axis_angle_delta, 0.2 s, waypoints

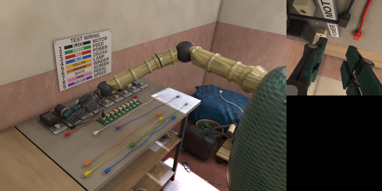R 961 51 72, 39 77 -50, -89 45 0, 36. Base. Camera 238 750 773, 36 -79 -50, -89 -46 7

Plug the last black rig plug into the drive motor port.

position: -0.1 -0.5 -3.0; rotation: 0.16 0.06 0.98 3.0; gripper: 2.4
base: 0.0 0.0 0.0
